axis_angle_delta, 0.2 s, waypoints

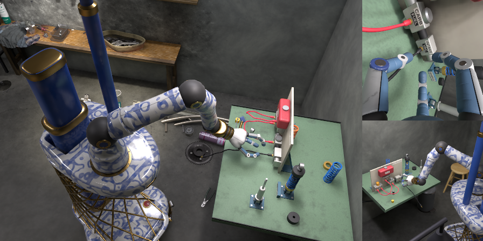R 472 483 742, 79 40 -46, 61 -58 55, 42, tips 0 -29 147, 25 14 146, -25 14 147. Base. Camera 684 -380 1923, -38 51 -77, 80 60 0

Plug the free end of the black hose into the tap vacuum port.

position: -2.0 -1.3 0.6; rotation: -0.67 0.28 0.69 16.0; gripper: 4.2; thumb: 0.0 0.0 0.0; index: 0.0 0.0 0.0; middle: 0.0 0.0 0.0
base: 0.0 0.0 0.0
